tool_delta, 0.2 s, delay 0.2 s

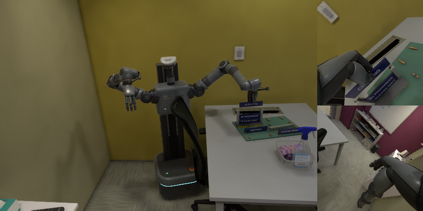R -227 611 1488, 0 100 0, 13 0 -99, 96, tips 17 -13 122, 29 106 123, 6 107 125, -18 107 121. L 651 776 1733, 1 100 5, -21 5 -98, 0, tips 17 -38 123, 24 -55 125, 6 -53 125, -13 -50 121. Base. Camera 1722, -4 39 92, 100 9 0

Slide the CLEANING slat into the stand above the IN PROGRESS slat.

R501500500 L493502501500499497500t504465482i498522489m500510495r500505497 B500500500
